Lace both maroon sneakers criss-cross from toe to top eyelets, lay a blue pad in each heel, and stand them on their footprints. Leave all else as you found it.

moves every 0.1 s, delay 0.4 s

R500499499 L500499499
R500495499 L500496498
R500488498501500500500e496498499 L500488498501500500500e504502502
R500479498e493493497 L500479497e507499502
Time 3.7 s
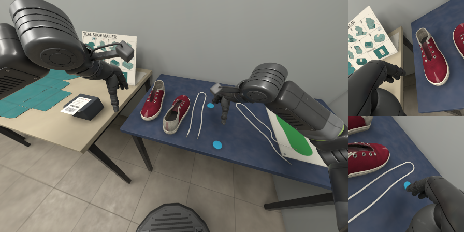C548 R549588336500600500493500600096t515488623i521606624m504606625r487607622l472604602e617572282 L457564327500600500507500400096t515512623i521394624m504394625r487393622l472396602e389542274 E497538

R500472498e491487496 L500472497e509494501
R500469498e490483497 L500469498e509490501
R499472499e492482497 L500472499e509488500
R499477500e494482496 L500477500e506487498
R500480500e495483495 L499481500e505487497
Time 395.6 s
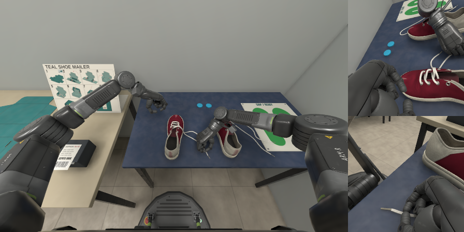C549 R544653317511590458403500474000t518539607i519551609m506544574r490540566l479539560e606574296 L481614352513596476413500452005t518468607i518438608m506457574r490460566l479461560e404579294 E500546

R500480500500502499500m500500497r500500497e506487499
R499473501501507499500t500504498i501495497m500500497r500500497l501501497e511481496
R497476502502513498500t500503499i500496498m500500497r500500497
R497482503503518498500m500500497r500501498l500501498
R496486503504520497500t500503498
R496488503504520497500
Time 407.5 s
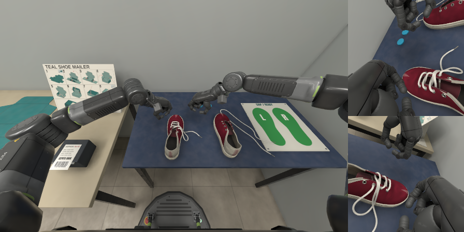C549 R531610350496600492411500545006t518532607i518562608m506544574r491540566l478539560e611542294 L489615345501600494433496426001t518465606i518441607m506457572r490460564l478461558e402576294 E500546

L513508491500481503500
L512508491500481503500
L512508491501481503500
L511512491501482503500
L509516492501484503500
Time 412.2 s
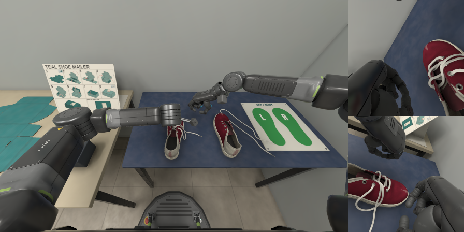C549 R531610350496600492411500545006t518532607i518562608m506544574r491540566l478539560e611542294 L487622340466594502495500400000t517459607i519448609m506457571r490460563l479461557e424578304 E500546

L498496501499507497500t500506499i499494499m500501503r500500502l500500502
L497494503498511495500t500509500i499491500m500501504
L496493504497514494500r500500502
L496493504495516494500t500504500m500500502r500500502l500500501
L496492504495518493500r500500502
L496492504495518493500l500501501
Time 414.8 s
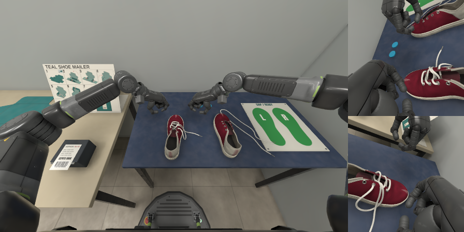C549 R531610350496600492411500545006t518532607i518562608m506544574r491540566l478539560e611542294 L483610349504600493413500451004t517467606i518438608m506457574r490459566l479461560e400573293 E500546

R498503496497511504500
R496504496496515506500e501494498
R496505495494518507500
R495505495494519507500
R496506494494519507500
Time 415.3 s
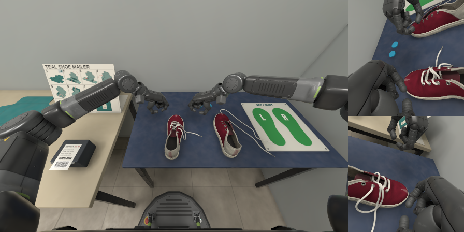C549 R530611349493599491414499551006t518532607i518562608m506544574r491540566l478539560e611542294 L483610349504600493413500451004t517467606i518438608m506457574r490459566l479461560e400572293 E500546

R495506494495518507500e502498498
R495505494494518507500e505505498
R495506493494519507500e507513497 Le500500501
R496505494494519507500e506515497
R496506494494519507500e506515497
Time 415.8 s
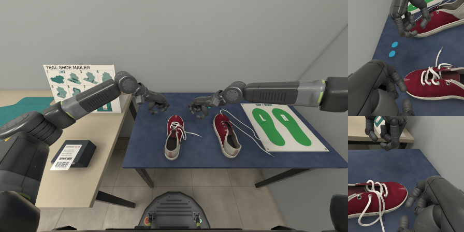C549 R528614347478597485433496575006t518532607i518562608m506544574r491540566l478539560e612539293 L483611349504600493413500451004t517467606i518438608m506457574r490459566l479461560e400573293 E500546

R496506495494519507500e506517497
R495506494494519507500
R495506494494519507500
R495505494494519507500
R495506494494519508500
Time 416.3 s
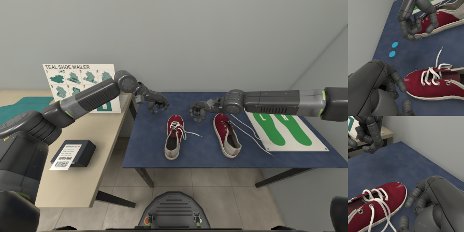C549 R525617344462591485460499592006t518532607i518562608m506544574r491540566l478539560e615543291 L483610349504600493413500451004t517467606i518438608m506457574r490459566l479461560e400572293 E500546

R495506493494519508500
R495506493495519507500
R495506493495519507500
R494506493494519507500
R493507493494519507500e495516503
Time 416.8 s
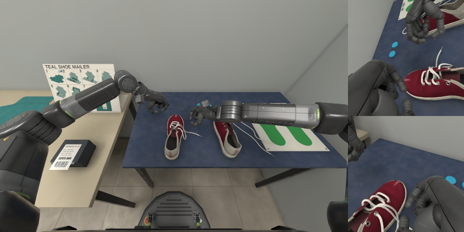C549 R522620342447584490492507599006t518532607i518562608m506544574r491540566l478539560e618554289 L483610349504600493413500451004t517467606i518438608m506457574r490459566l479461560e400572293 E500546

R491510493494519507500e492518505
R489514494495518507500e489520507
R483520496496512505500
R480524498
R483521499
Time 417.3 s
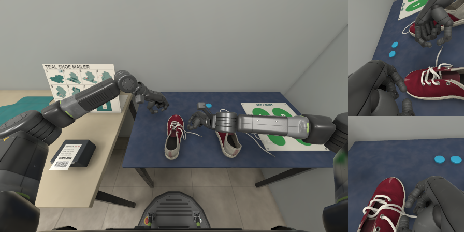C549 R519624339436577501523517596006t518532607i518562608m506544574r491540566l478539560e617564289 L483610349504600493413500451004t517467606i518438608m506457574r490459566l479461560e400572293 E500546

R489514499500501500500
R495506499
L500499499
hold
Rt500503500i500498500
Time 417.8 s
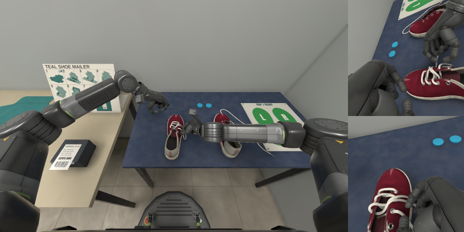C549 R511634338433574506534524591006t518532607i518562608m506544574r491540566l478539560e610574293 L483610349504600493413500451004t517467606i518438608m506457574r490459566l479461560e400572293 E500546

Rt500505500i500495500
hold
Ri501495500
Ri501495500
Rt500501500i501495500
Rt500502500i500495500
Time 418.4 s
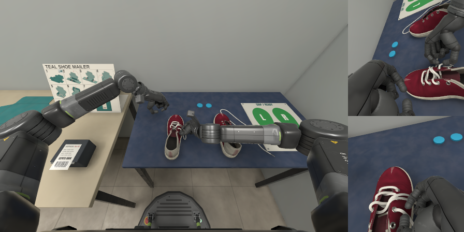C549 R510635338433573507535524591001t518535607i518559608m507544574r491540566l478539560e608576293 L483610349504600493413500451004t517467606i518438608m506457574r490459566l479461560e400572293 E500546

Rt500503500
Rt500504500i501495499
Rt500505499
Rt500505499i501495498
Rt500503498i500497498
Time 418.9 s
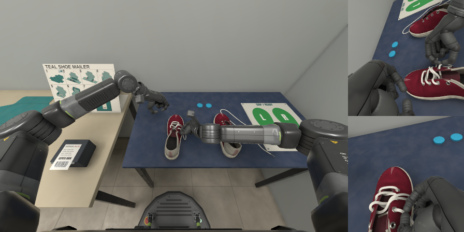C549 R510635338433573507535524591000t518538607i519552608m507544574r491540566l478539560e608576293 L483610349504600493413500451004t517467606i518438608m506457574r490459566l479461560e400572293 E500546

Rt500505496i500494496m500500497r499500498l501500497
Ri501494496r500500497
Rm500500497
Rm500500497r500500497l501500498
Rt500506497m500500497r500500497l500500498
Rm500500497l500500498
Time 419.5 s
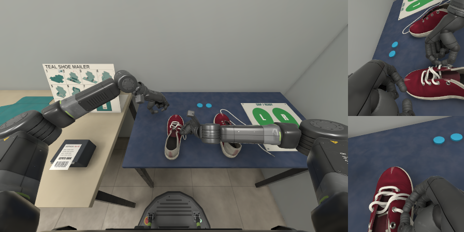C549 R511635338433573507535524591000t518539608i519552609m507544573r490540565l479539559e608576293 L483610349504600493413500451004t517467606i518438608m506457574r490459566l479461560e400572293 E500546

Rm500500497r500500497l500500498
Rm500500497r500501498l500501498
R500498500501498499500
R500498501502495496500m500500498r499501499l500501499
R500497502503491492500r499501499l500501499
R500496502504488490500
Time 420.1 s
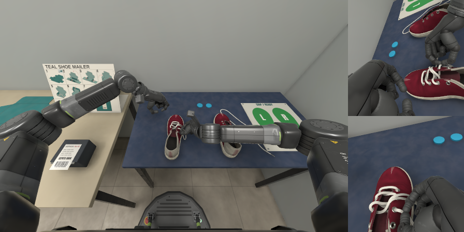C549 R511635338433573507535524591000t518538607i520551609m507544567r491540560l479539555e608576293 L483610349504600493413500451004t517467606i518438608m506457574r490459566l479461560e400572293 E500546

R500496502504486488500r500501499e495481509
R501496502505486488500r500501499e495480509
R500496502505486488500
R500497502505486487500
R499496502505485487500
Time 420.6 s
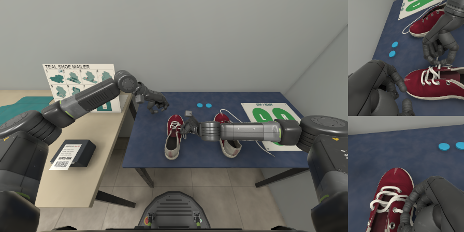C549 R511634339439579503527517595000t518538607i520551609m507544564r490541558l478541553e608573295 L483610349504600493413500451004t517467606i518438608m506457574r490459566l479461560e400572293 E500546

R500496502505485488500
R500496502504485488500
R499496502504486488500
R498496501505486488500
R498496501505485488500e489482508
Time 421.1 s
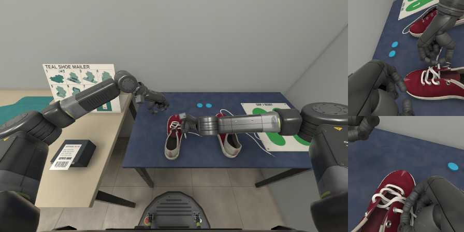C549 R511633340457590497505505600000t518538607i520551609m507544564r490542557l478541552e604564299 L483610349504600493413500451004t517467606i518438608m506457574r490459566l479461560e400572293 E500546

R498496501505485488500e487481508
R498496502505485488500
R498497501505485489500
R497497501505485489500
R497497501505485489500
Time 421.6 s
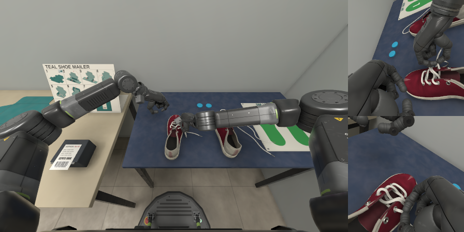C549 R512632341477597497479498598000t518538607i520551609m507544564r490542557l478541552e600557303 L483610349504600493413500451004t517467606i518438608m506457574r490459566l479461560e400572293 E500546

R497496501505485488500
R498496501505485488500e486483505
R498497500504486489500e485483505
R498498500504488491500
R498499499503492494500
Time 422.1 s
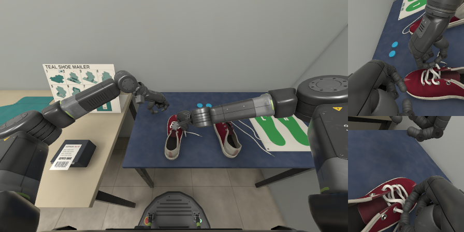C549 R511632342497600502454496589000t518538607i520551609m507544564r490542557l478541552e594549306 L483611349504600493413500451004t517467606i518438608m506457574r490459566l479461560e400572293 E500546

R498498498
R499500498500499499500
hold
hold
hold
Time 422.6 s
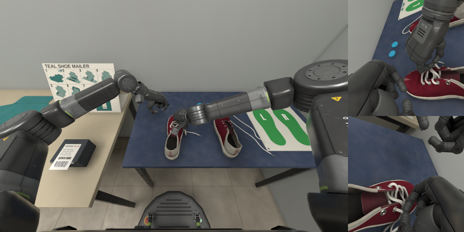C549 R511630343513599511435500576000t518538607i520551609m507544564r490542557l478541552e588542307 L483610349504600493413500451004t517467606i518438608m506457574r490459566l479461560e400572293 E500546

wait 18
R501498499
R503497501
R506495503
R507495504
R507495504
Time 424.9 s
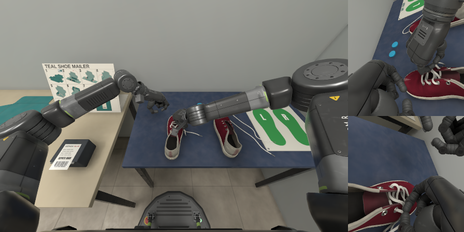C549 R510630343513598511435500576000t518538607i520551609m507544564r490542557l478541552e587542308 L483610349504600493413500451004t517467606i518438608m506457574r490459566l479461560e400572293 E500546

R505496503
hold
hold
R500499499
hold
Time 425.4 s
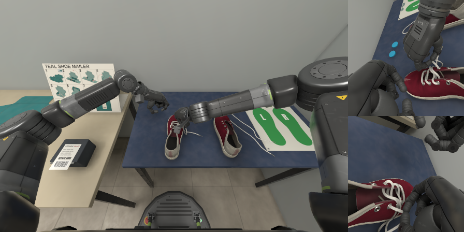C549 R513629345513598511435500576000t518538607i520551609m507544564r490542557l478541552e589541307 L483610349504600493413500451004t517467606i518438608m506457574r490459566l479461560e400572293 E500546

hold
R498500497
R496502496501501500500
R495503495
R495503495500502500500
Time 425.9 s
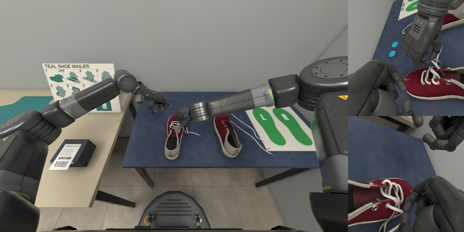C549 R513628345513598511435500576000t518538607i520551609m507544564r490542557l478541552e590540306 L483610349504600493413500451004t517467606i518438608m506457574r490459566l479461560e400572293 E500546

R495502494
R496502495500502501500
R497501496t500503498i500498498m500500502r500500502l501499501
Rt500498499i499505499m500500506l501498503
Rt500494499i498509499m500501507r500500505l501498506
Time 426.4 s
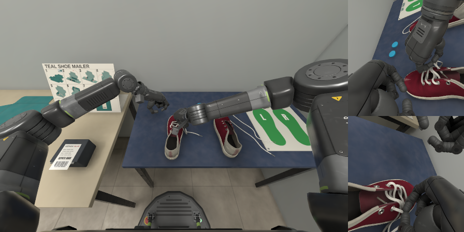C549 R511630343514598511436500577000t518538607i520551609m507544564r490542557l478541552e588542307 L483610349504600493413500451004t517467606i518438608m506457574r490459566l479461560e400572293 E500546

Rt500493500i498510500m500500503r500499503
Rt500495500i499506500m500500502r500499502l500500504
Rm499500502r500500502l500500502
Rr500500502
R502498500m500500502r500500502
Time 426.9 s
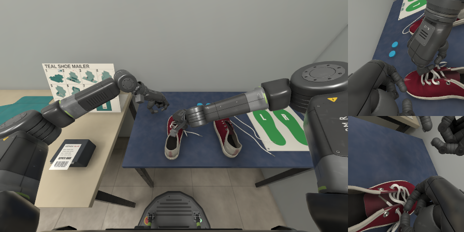C549 R510631342513599511437499578001t517535606i518558608m507544570r490542561l479539557e587543308 L483610349504600493413500451004t517467606i518438608m506457574r490459566l479461560e400572293 E500546

R505491502500499500500m500500502r500500502
R509484503500498500500e508482494
R513478505499496500500m500500501r500499501e511478491 Le501499500
R516477505498495501500r500499501
R521479506495491503500e522484485
